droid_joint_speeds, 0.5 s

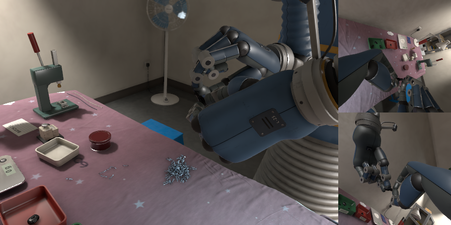R joints 124 -16 25 124 52 105 -23, 671 -184 321, 69 -51 -52, 58 -4 81, 0, tips 30 62 175, 34 85 177, 11 71 107, -19 67 95. L joints 88 22 82 73 137 47 -133, 691 -132 303, -59 -74 -32, -73 33 60, 0, tips 27 -59 197, 30 -89 200, 11 -72 101, -19 -69 90. Torso joints 255. Camera 1108 131 530, -67 -59 -45, -67 74 3

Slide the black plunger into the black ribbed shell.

[0.00, 0.01, -0.02, 0.01, -0.02, 0.00, 0.01, 1.00, 0.000, 0.000, 0.000, 0.000, 0.000, 0.000, 0.000, -0.002, 0.005, 0.000, -0.002, 0.005, 0.00, 0.00, 0.00, 0.00, 0.00, 0.00, 0.00, 1.00, -0.005, 0.002, 0.001, 0.000, 0.000, 0.000, 0.000, 0.000, 0.000, 0.000, 0.000, 0.000, 0.000]
